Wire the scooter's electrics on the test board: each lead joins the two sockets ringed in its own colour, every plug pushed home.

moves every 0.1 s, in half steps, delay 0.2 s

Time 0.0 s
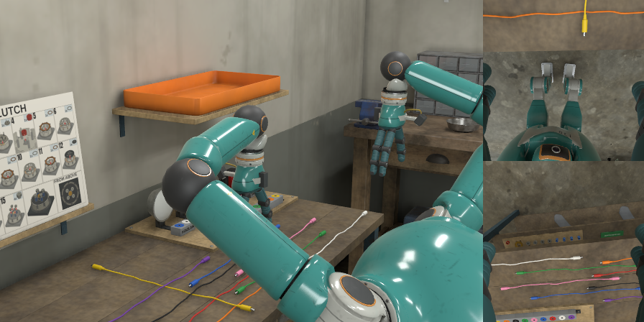C516 R592612651500600500444500417126t500425646i512574647m488574647e655587630 L505634595500600500557500582126t500575645i512426647m488426647e478588526

hold
R500496500e499504510 L500494500
R500484498e499506526 L500482500e494502506
R502468498e501492528 L502468500e491498510
R502456500500500502500e501472516 L502456500500500502500e496484508
R502446498e500458506 L502444498502500502500e502472506
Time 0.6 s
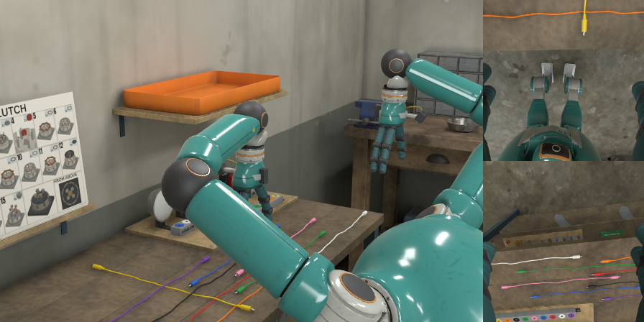C516 R592608651500600500444500417126t500425646i512574647m488574647e655586634 L505629595500600500557500582126t500575645i512426647m488426647e478588527

R502446498502500500500e498454502 L502444498e506468502
R500452500e500456502 L500452498e506466500
R500458500e502458504 L500460500e506466500
R500458498e504458504 L500458500e508464500
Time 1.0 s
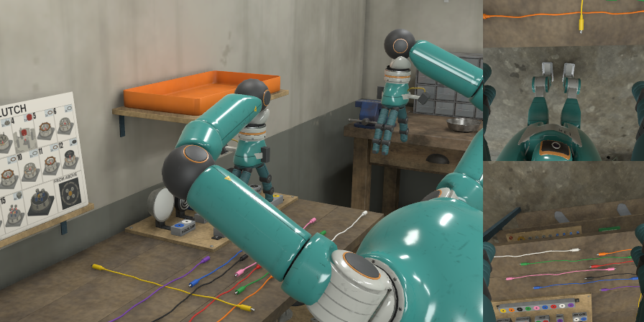C516 R593596651499600501444500417126t500425646i512574647m488574647e655577635 L506617594499600501557500582126t500575645i512426647m488426647e479581528

R500458498e504458504 L500456500e510462499
R500460500e504460506 L500458500e510462497
R500464502e504462508 L500464500e510466497
R498466502e504462508 L500470502e512468497
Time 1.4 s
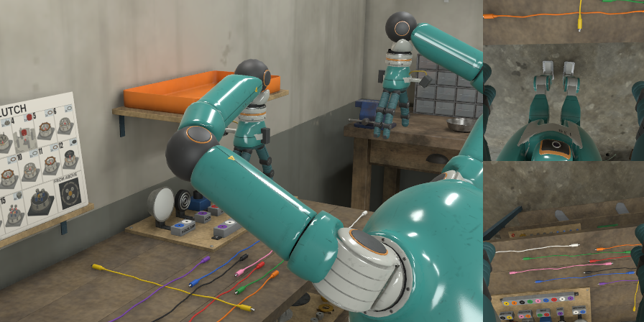C516 R593587650499600501444500417126t500425646i512574647m488574647e656567636 L506608594499600501557500582126t500575645i512426647m488426647e481573527

R496476502498500500500e504464508 L498480502e512474497
R496494504498500498500e502476508 L496496502498500498500e506492498
R496504504e498492506 L496506502e500506502
hold
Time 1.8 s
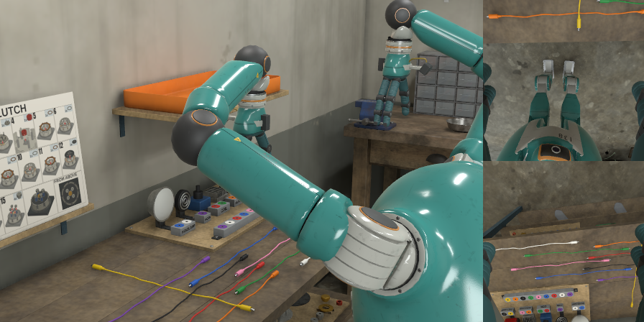C516 R592582651500600500444500417126t500425646i512574647m488574647e656560638 L505603595500600501557500582126t500575645i512426647m488426647e483567527

L500498500
R502494498
hold
hold
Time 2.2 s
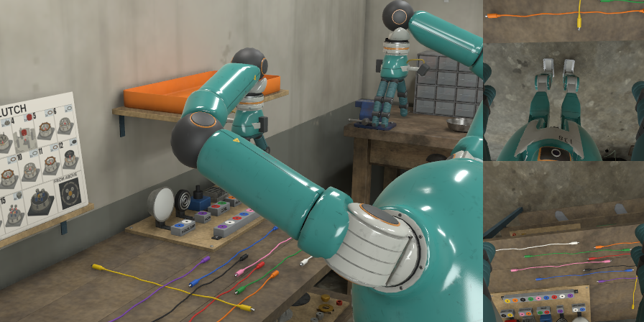C516 R592583651500600500444500417126t500425646i512574647m488574647e656560638 L505604595500600500557500582126t500575645i512426647m488426647e483569527

hold
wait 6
Rt500501500i500499500m500499500 L500498494
Rt500509500i500491500m500491500 L496500466e486484461
Rt500512500i500488500m500488500 L491502433e478468429
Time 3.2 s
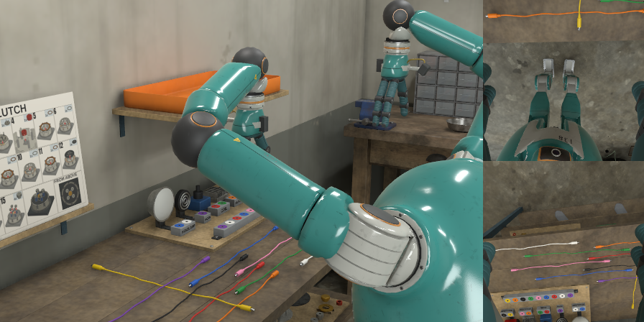C516 R592582651500600500444500417126t500425646i512573647m488573647e656560638 L505604594500600500557500582126t500575645i512426647m488426647e483568526

Rt500511499i500489499m500489499 L489502411e473472410
Rt500508499i500490499m500490499 L487504401e471486404
Rt500506500i500489500m500489500 L487504399e473498404
Rt500506500i500488500m500488500 L487504401e477506407
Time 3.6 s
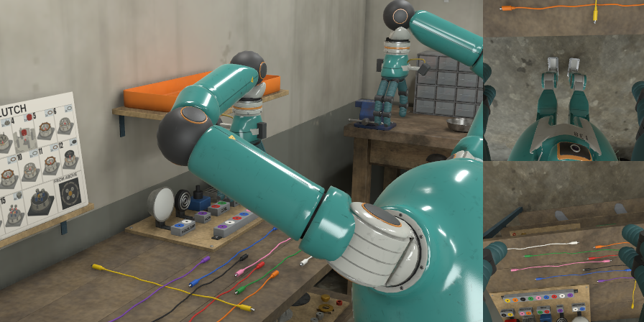C516 R592582651500600500444500417103t500439645i512559647m488559647e656560638 L503605576499600501557500582126t500575645i512426647m488426647e477563508

Rt500506500i500488499m500488499 L487502401e485506405
Rt500507500i500488494m500488494 L487504401e489510401
Rt500508500i500487489m500487489 L487502401e499506398
Rt500509500i500487486m500487486 L487504401
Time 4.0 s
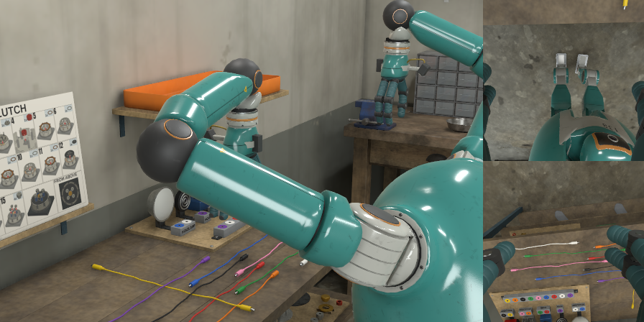C516 R592582651500600500444500417080t500447646i512543645m488543645e656560638 L500606554500600501557499582126t500575645i512426647m488426647e473565486

Rt500509496i500489490m500489490 L487502401
Rt500509492i500490495m500490495 L487504401
Rt500509488i500491498m500491498 L487504401
Rt500512487i500494499m500494499 L485504401
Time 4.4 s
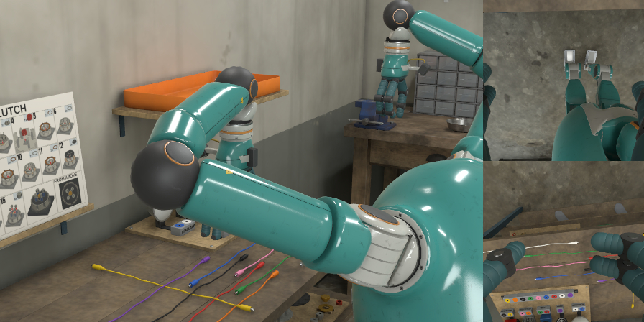C516 R592582651500600500444500417053t500458642i512528631m488528631e656560638 L497607532500600501557499582126t500575645i512426647m488426647e477567462

Rt500510492i500496500m500496500 L485504401
Rt500508496i500498500m500498500 L487504401
Rt500506499 L487502403
Rt500505500 L489502405
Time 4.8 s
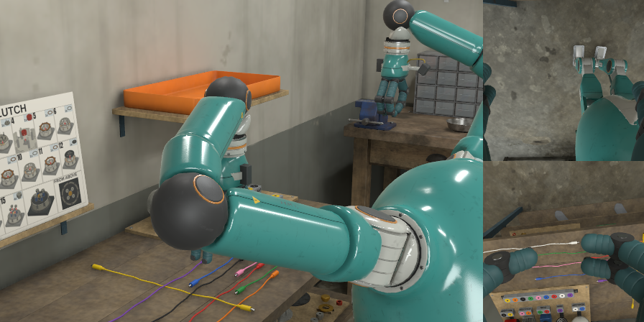C516 R592582651500600500444500417034t500471630i512522631m488522631e656560638 L495608510500600501557500582126t500575645i512426647m488426647e489572439

Rt500505500 L491504413
Rt500505499i500497499m500497499 L490504423
Rt500501500i500499500m500499500 L491502437
Rt500501500 L493500452
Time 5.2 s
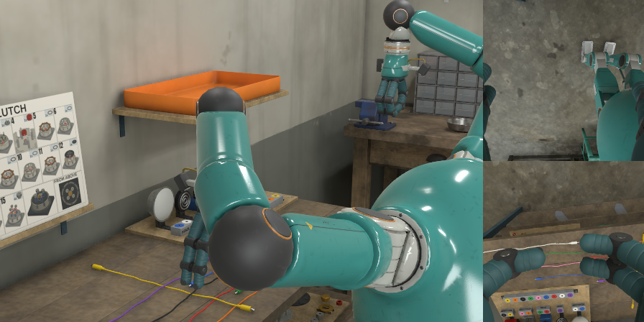C516 R592582651500600500444500417026t500477629i512521631m488521631e656560638 L493609491500600501557500582126t500575645i512426647m488426647e507575422

Ri500501500m500501500 L495500474
L498500492
hold
hold
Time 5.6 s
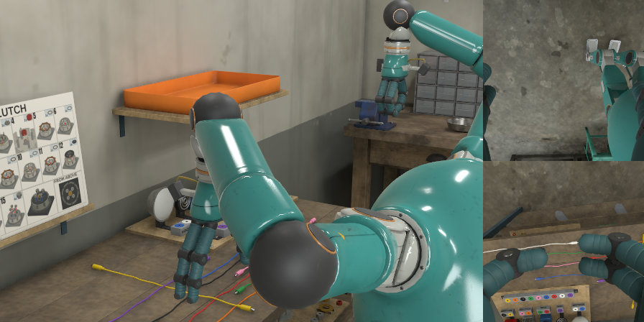C516 R592582651500600500444500417025t500478629i512521630m488521630e656560638 L492609484500600500557500582126t500575645i512426647m488426647e514576417

Rt500499500 B500499500
L500500500 B500497502
B500493504
B501489506
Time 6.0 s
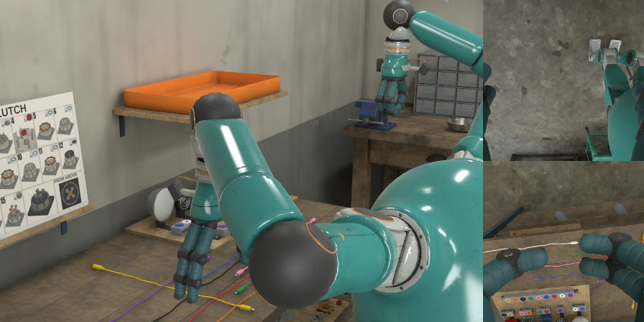C516 R592582651500600500444500417026t500478629i512521630m488521630e656560639 L492609484500600500557500582126t500575645i512426647m488426647e514576418

B501486508
B501483509
B502480511
B502477513
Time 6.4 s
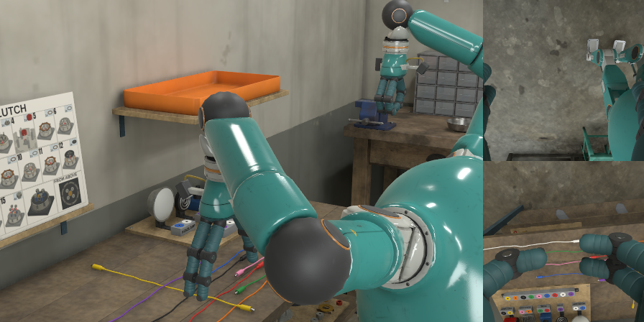C516 R592582657500600500446500416026t500477629i512521630m488521630e656560645 L496609487500600500555500584126t500575645i512426647m488426647e520576421

B502474515
B502471516
B502469517
B502467518
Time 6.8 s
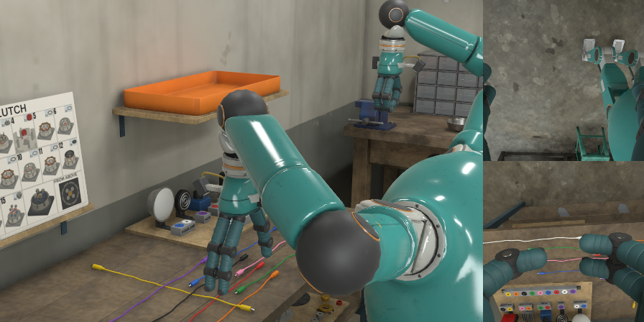C516 R592582666500600500450500413026t500477629i512521630m488521630e657560658 L503609493500600500551500586126t500575645i512426647m488426647e530576428

B503466519
B503465520
B503463521
B503462521
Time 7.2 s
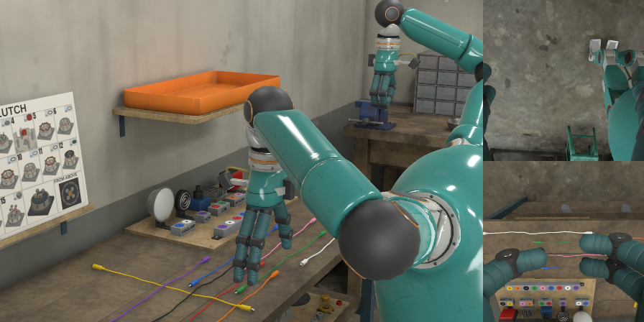C516 R591582679500600500455500411026t500477629i512521630m488521630e656560675 L513609501500600500546500589126t500575645i512426647m488426647e544576438

B503462521
B503462521
B503463521
B503463521
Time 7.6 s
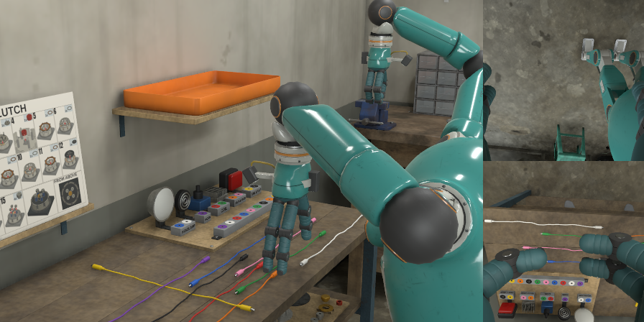C516 R590582694500600500461500408026t500477629i512521630m488521630e655560694 L523609511499600500540500592126t500575645i512426647m488426647e558576450

B503464520
B502465519
B502466518
B503468518
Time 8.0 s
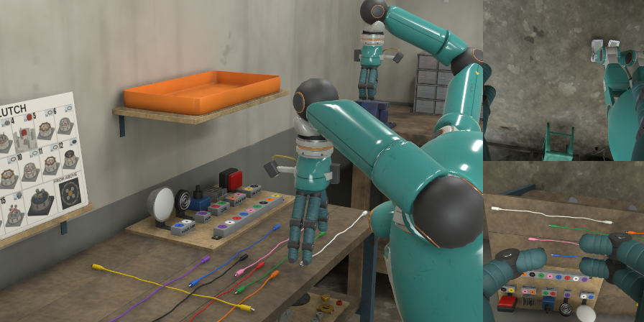C516 R587582708500600500467500406026t500477629i512521630m488521630e652560711 L532609521500600500534500594126t500575645i512426647m488426647e571576462

B503470517
B502473515
B501476513
B501479512
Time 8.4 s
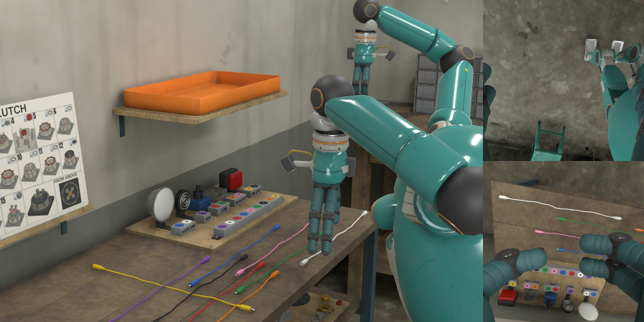C516 R584583719500600500472500404026t500477629i512521630m488521630e649560726 L539609530500600500529500596126t500575645i512426647m488426647e581576472

B501482510
B501485508
B501488507
B501491505
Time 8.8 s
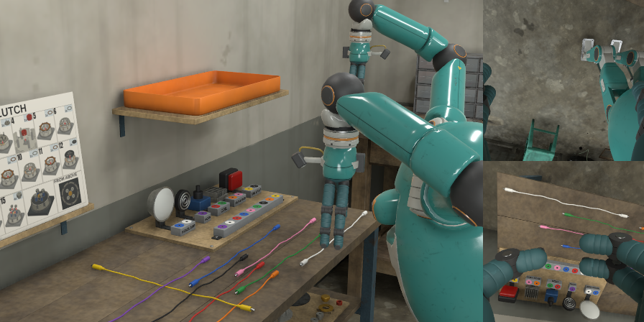C516 R583582726500600500475500403026t500477629i512521630m488521630e647560735 L544609535499600500526500596126t500575645i512426647m488426647e587576479

B500495503
hold
hold
hold
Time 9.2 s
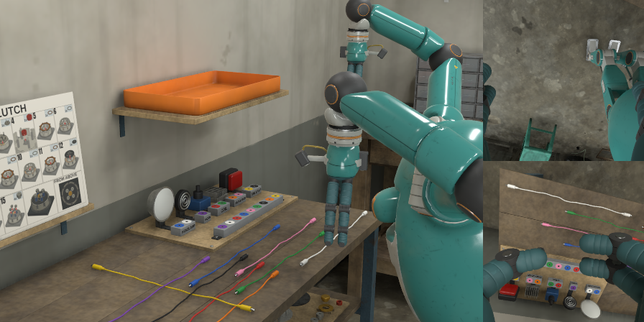C516 R582582728500600500476500403026t500477629i512521630m488521630e646560738 L545609537499600500525500597126t500575645i512426647m488426647e589576481

hold
hold
hold
hold
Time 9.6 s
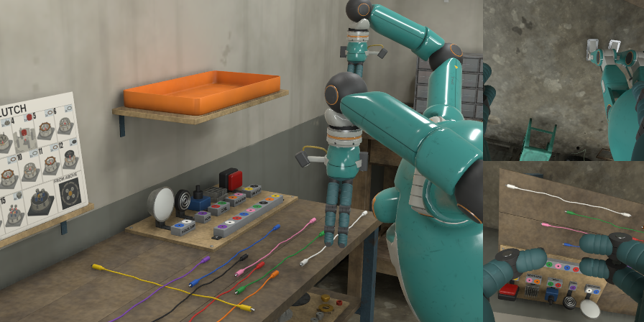C516 R582582728500600500476500403026t500477629i512521630m488521630e646560737 L545609536500600500525500597126t500575645i512426647m488426647e589576481

R500480500e501482486
R500462502e501464472
R500458500e502460468
R500466498e501468472
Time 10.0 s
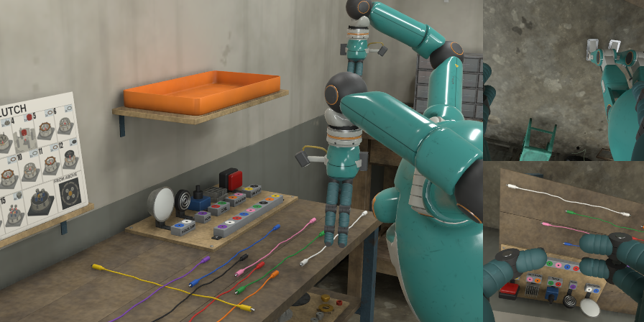C516 R582578728500600500476500403026t500477629i512521630m488521630e647556734 L545609536500600500525500597126t500575645i512426647m488426647e589576481

R500482500
hold
hold
R500500500
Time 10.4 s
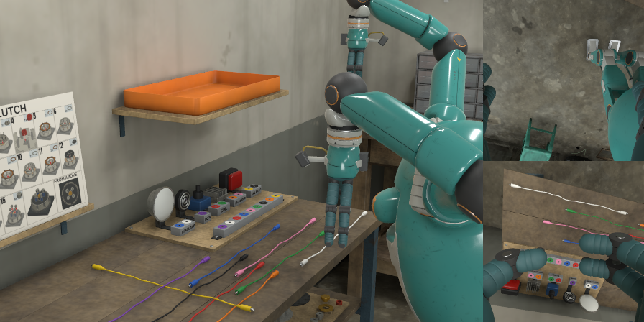C516 R582574727500600500476500403026t500477629i512521630m488521630e647552731 L545609536500600500525500597126t500575645i512426647m488426647e589576481

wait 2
R498500500502498502500
R494498500504494504500
R492498502506490504500e502496494
R490498501508488506500e504494492
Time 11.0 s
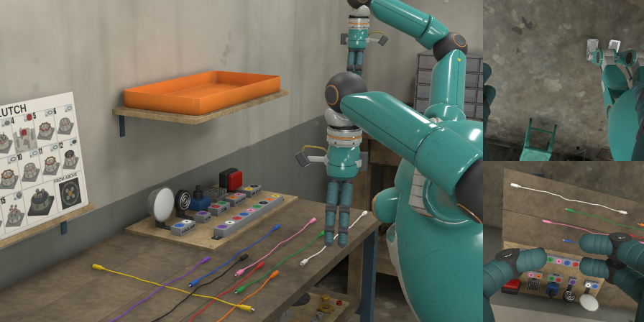C516 R581574727499600501478501403026t500477629i512521630m488521630e647552731 L545609536500600500525500597126t500575645i512426647m488426647e589576481

R488494501510484509500e504496496
R486492501510482509500e504496496
R482494503511478511500e504496494
R480494505515476513500e508496492
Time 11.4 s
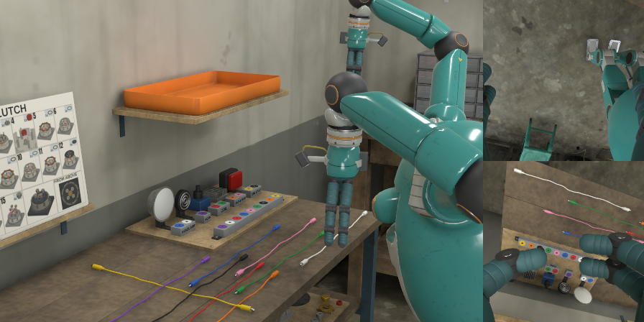C516 R579572728493600507488506401026t500477629i512521630m488521630e648551730 L545609536499600500525500597126t500575645i512426647m488426647e589576481

R478490507519474515500e510496493
R475486511523470515500e514498493
R473486517525468517500e518500493
R473484523527470519500e526504491
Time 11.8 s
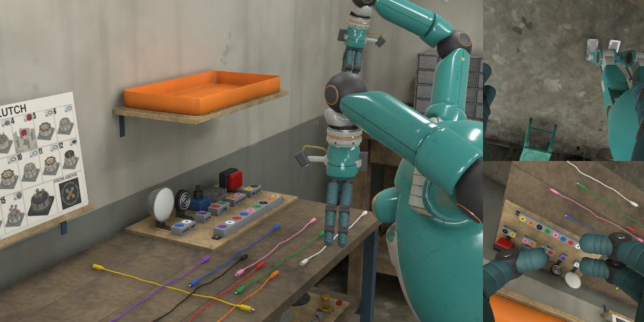C516 R574571729481597517506518402026t500477629i512521630m488521630e650550728 L545609536499600500525500597126t500575645i512426647m488426647e589576481

R475482527529472522500e530506492
R478482529531472522500e532510494
R480478531533472520500e534512494
R480476531535470520500e534514492
